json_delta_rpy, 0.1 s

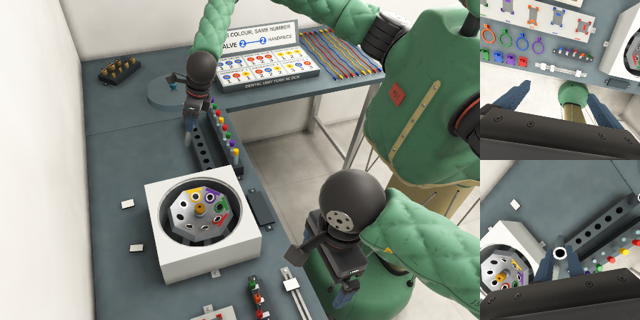R 726 -237 217, 21 -5 -98, -44 -90 -5, 24. L 609 377 350, 0 0 -100, 0 -100 0, 110. Base. Camera 853 607 947, -23 -65 -73, -95 31 2

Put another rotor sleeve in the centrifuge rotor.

{"right": {"position": {"x": 4.4, "y": 23.4, "z": 2.4}, "rotation": {"roll": -0.6, "pitch": -1.2, "yaw": 2.4}, "grip": 0.00}, "left": {"position": {"x": 0.2, "y": 0.5, "z": -0.3}}}
